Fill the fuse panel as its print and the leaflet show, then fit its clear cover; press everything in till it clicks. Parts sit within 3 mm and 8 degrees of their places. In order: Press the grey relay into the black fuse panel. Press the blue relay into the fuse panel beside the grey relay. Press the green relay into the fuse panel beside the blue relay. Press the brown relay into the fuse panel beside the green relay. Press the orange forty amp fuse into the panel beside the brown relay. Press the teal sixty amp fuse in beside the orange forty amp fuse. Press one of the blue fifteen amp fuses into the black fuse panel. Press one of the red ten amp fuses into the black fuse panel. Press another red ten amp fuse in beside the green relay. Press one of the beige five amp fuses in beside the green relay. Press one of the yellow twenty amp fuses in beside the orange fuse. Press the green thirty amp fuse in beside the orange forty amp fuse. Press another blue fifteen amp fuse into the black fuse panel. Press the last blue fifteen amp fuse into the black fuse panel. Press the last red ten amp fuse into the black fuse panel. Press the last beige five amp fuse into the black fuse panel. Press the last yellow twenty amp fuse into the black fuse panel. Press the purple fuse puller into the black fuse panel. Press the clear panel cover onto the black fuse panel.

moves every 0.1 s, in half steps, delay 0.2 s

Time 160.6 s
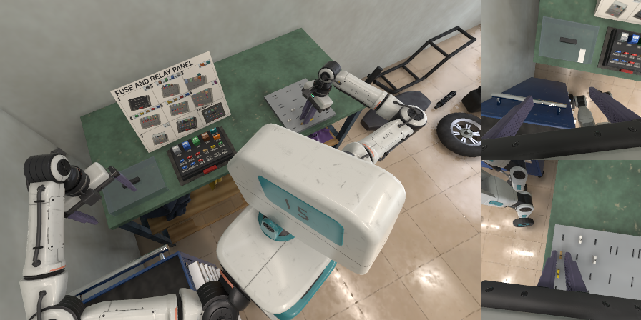C564 R559735407482598491455500590017e625674362 L395680300500600500571500571128e405635229

R498530499
R499526502
R499512502
R500504500
hold
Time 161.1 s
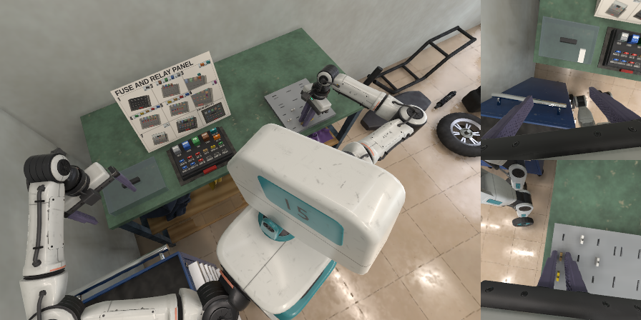C564 R558740407483598491455500590017e625674362 L395680300500600500571500571128e405635229

R500500500500500500483
R500500500
hold
hold
hold
hold
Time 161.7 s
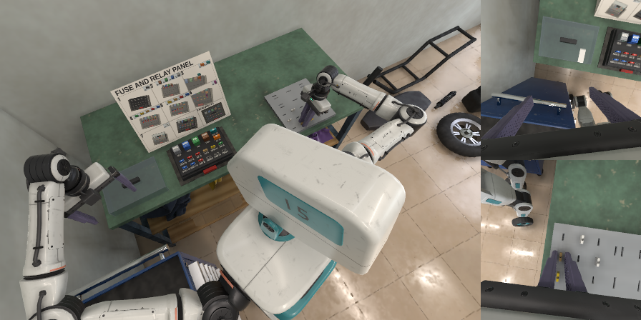C564 R558740407483598491455500590005e625674362 L395680300500600500571500571128e405635229

R500496500
R498476499
R493454496
R465446485
R437452475
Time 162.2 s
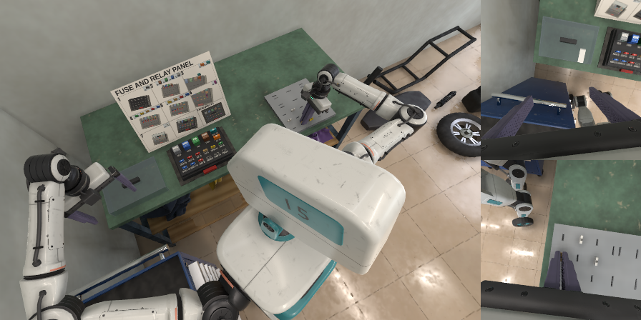C564 R557734407482598492456500590004e625674362 L395680300500600500571500571128e405635229

R418468467
R411482463
R407492462
R407498462
R407500462
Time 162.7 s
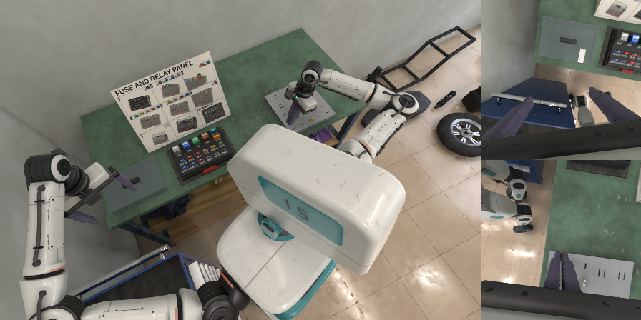C564 R536727398483598491455500590004e616668374 L395680300500600500571500571128e405635229

R409500462e439470544
R409500462e435462543
R409498462
R407500462
R407500462
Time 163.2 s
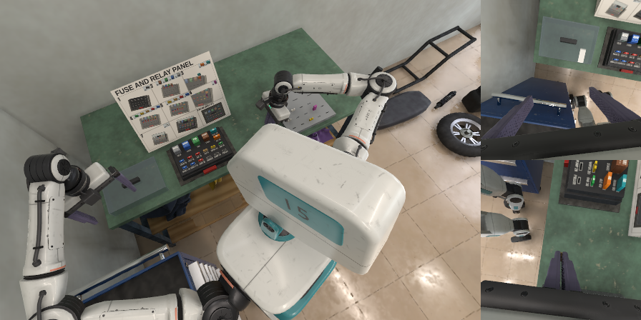C564 R509727387483598491455500590004e597658387 L395680300500600500571500571128e405635229

R409500462
R409500462
R407500462e408476514
R407500462
R407498464
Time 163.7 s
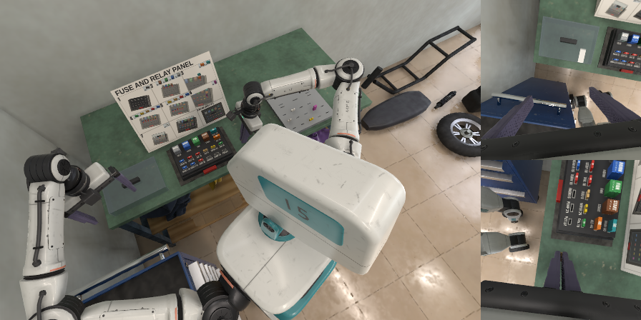C564 R486728378483598491455501590004e571652394 L395680300500600500571500571128e405635229

R409500462
R409500462
R413502463
R428508470e428496483
R448512480
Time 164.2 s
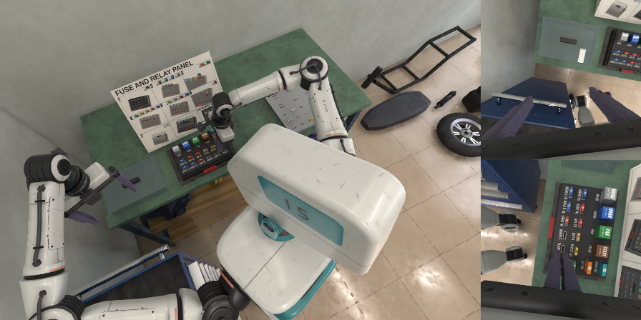C564 R461728367483598491455501590004e544650392 L395680300500600500571500571128e405635229

R474508490
hold
R500500500
hold
hold
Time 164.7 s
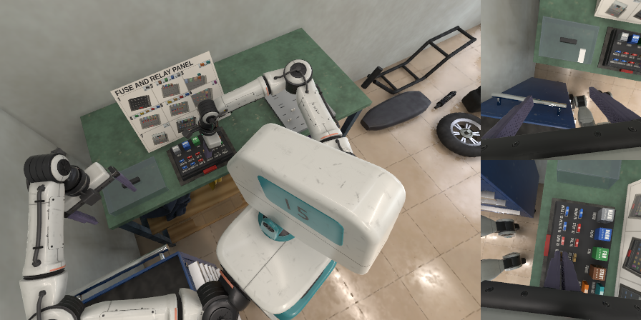C564 R454729365483598491455500590004e537650390 L395680300500600500571500571128e405635229

R499508502
R501516502
R502520501
R500518500
R500518500
R499520502
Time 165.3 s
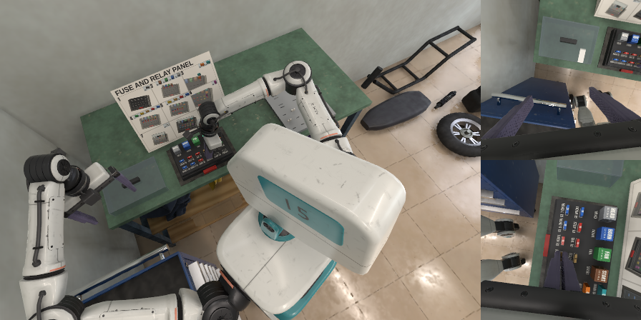C564 R454733365482598491455500589004e537651391 L395680299500600500571500571128e405635229

R499518502500500500500
hold
R499504502
R499498502
R499496502
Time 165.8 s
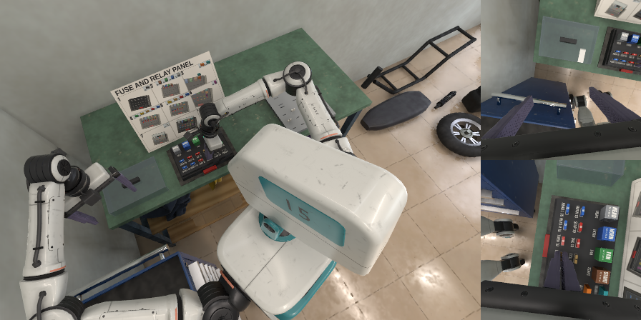C564 R454734365482598491455500589004e537652391 L395680300500600500571500571128e405635229

hold
hold
R499496502502500501514
R499496502502500501513
hold
hold
